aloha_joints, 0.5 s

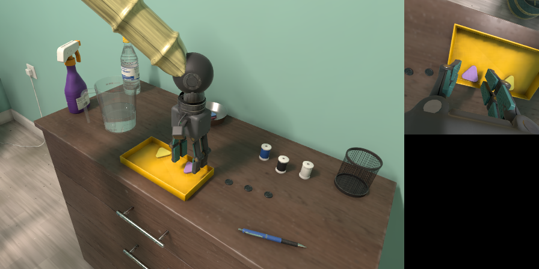R joints 111 -5 -39 83 -125 49 126, 806 -489 49, 0 0 -100, 2 100 0, 54. Torso joints 734. Camera 351 -827 520, 68 46 -57, 59 -81 5
[1.933, -0.085, -0.684, 1.452, -2.187, 0.856, 2.208, 0.48, 0.734]

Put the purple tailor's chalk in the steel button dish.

[1.897, -0.079, -0.678, 1.435, -2.166, 0.839, 2.210, 0.48, 0.734]
